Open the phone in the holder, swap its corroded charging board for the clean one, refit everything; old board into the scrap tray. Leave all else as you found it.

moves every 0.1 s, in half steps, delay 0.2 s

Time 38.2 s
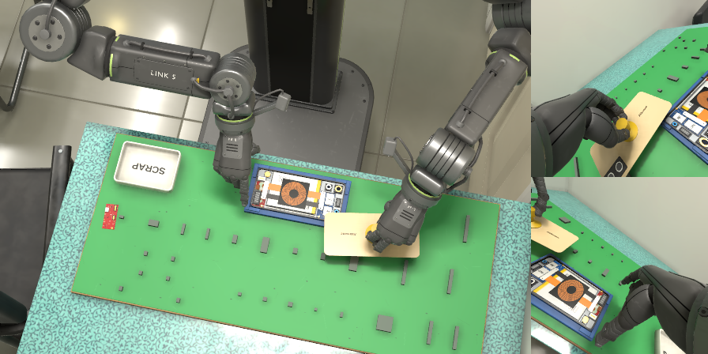C571 R486845369516599498478501402061t513490603i513589604m505537562r492534555l482533550e411793415 L544844341477597509540501592012t511473604i519448605m504448605r491464547l482465543e602798421

L581516448497484499500
L554532467499488498500
L528540483
L509534495
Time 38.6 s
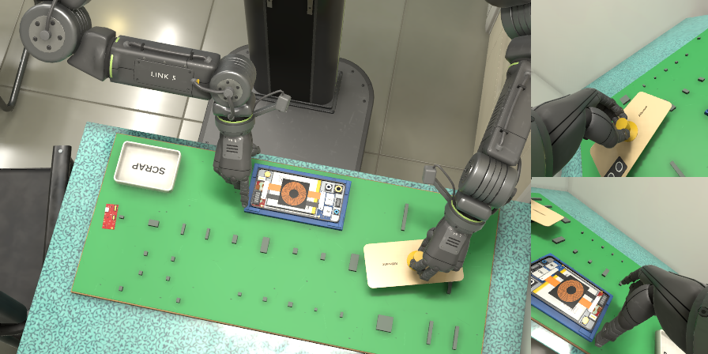C571 R486845369516599498478501402061t513490603i513589604m505537562r492534555l482533550e411793415 L560846330476597506530501595012t511473604i519448605m504448605r491464547l482465543e603796418

hold
hold
hold
hold
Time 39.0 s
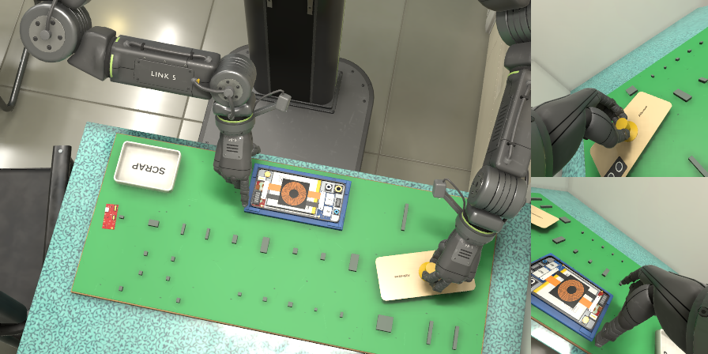C571 R486845369516599498478501402061t513490603i513589604m505537562r492534555l482533550e411793415 L562851328477597506529501596012t511473604i519448605m504448605r491464547l482465543e601798418

hold
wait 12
L494508502498500501500
L494516502
L494516502
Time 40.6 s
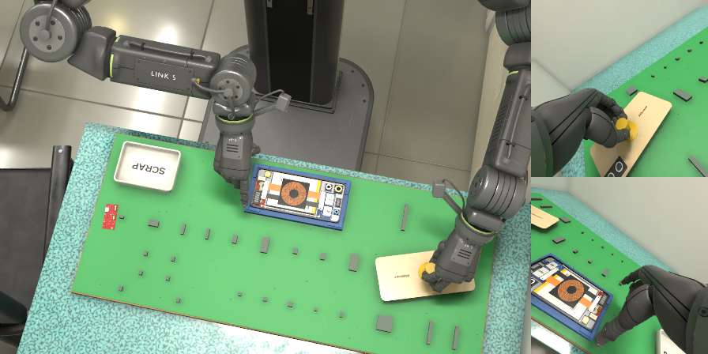C571 R486845369516599498478501402061t513490603i513589604m505537562r492534555l482533550e411793415 L562851328477597506529501596012t511473604i519448605m504448605r491464547l482465543e601798418

hold
hold
hold
Lt503484494i499511496m500508497
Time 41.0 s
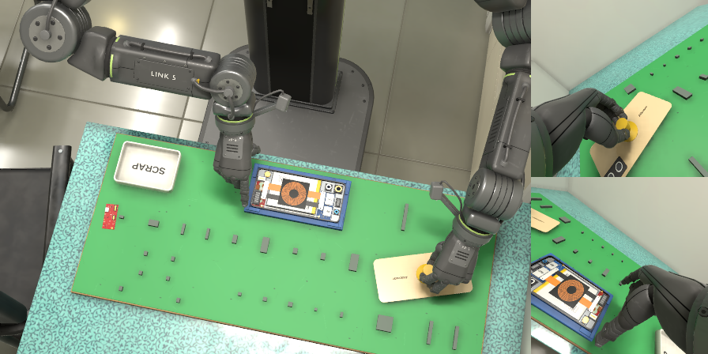C571 R486845369516599498478501402061t513490603i513589604m505537562r492534555l482533550e411793415 L562854328477597505529502596012t511473604i519448605m504448605r491464547l482465543e600799418

Lt501494499i500504499m500503499
Lt500501500i500499500m500499500
Lt500501500i499498500
Lt500501500i499498500m500498500
Lt500502500i499498500m500497500
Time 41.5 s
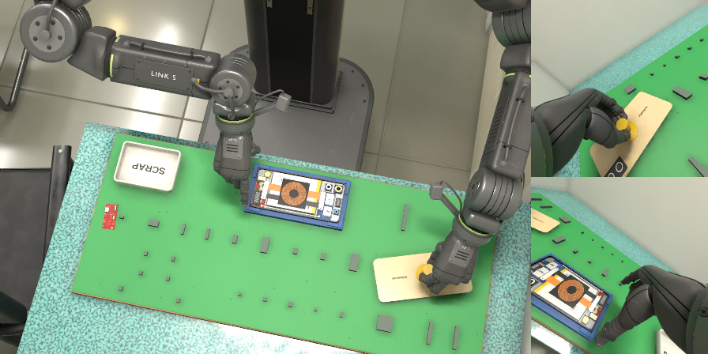C571 R486845369516599498478501402061t513490603i513589604m505537562r492534555l482533550e411793415 L561854328477597505529502596016t511475604i520447606m504447605r491464547l482465543e600799418

Lt500505500i500494500m500494500r500501501l500500501
Lt501507500i500494500m501493500r500500503l501502502
Lt501505500i501495500m501495500r500501503l500502504
Lr500501506l500501503
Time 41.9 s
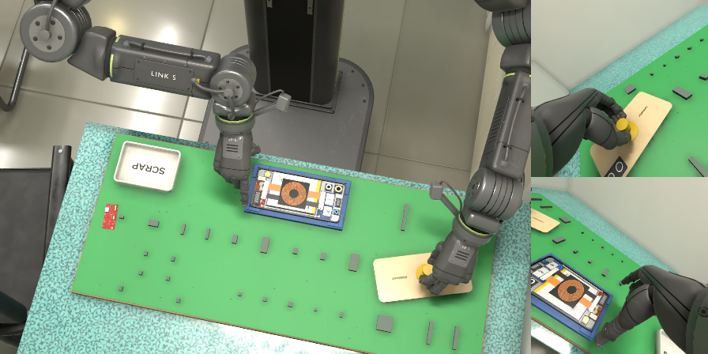C571 R486845369516599498478501402061t513490603i513589604m505537562r492534555l482533550e411793415 L561854328477597505529502596025t511479604i519442605m504442605r491465548l482466544e600799418

Lt501501500l500500502
Lr500501504l501500501
Lr500500502l501500501
Ll500500501
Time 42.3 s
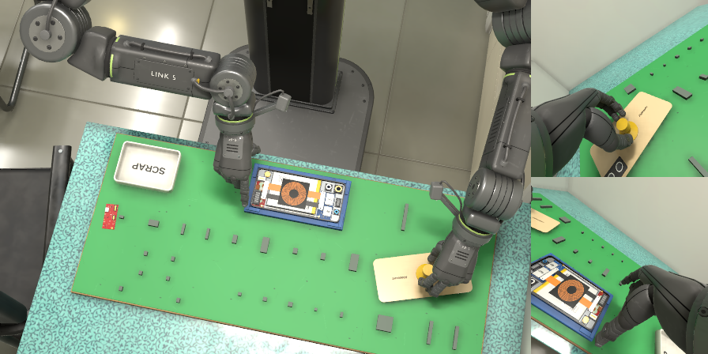C571 R486845369516599498478501402061t513490603i513589604m505537562r492534555l482533550e411793415 L561854328477597505529502596030t512482604i520440606m505439605r492466554l482467547e600799418

Lr500500501l500500501
Ll500500501
Ll500500501
Lt500502500i500498500m500498500l500500501
Ll500500501
hold
Ll501500501
L497488503498508501500
L496466506493520505500
L488454513489534506500
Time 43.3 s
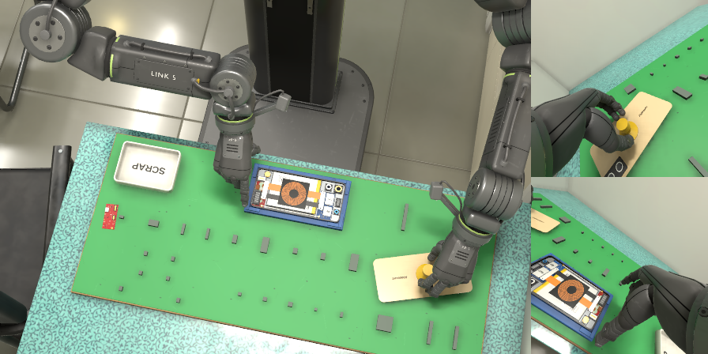C571 R486845369516599498478501402061t513490603i513589604m505537562r492534555l482533550e411793415 L561854328476597505529502596034t512484604i520438606m505437605r492466555l482467550e600799418

L477454524486540507500
L462468536486544507500
L451480546486544509500
L443490553486546509500
